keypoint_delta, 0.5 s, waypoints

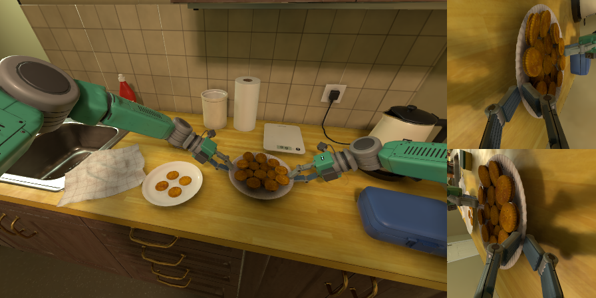R 237 461 433, -78 61 16, 60 79 -14, 4. L 19 460 477, 78 60 -16, 59 -80 -14, 4. Base. Camera 489, 0 62 79, 100 0 0

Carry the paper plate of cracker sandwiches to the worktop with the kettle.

R500508499503504501497496503 L500508498497504501503496499 B500500500
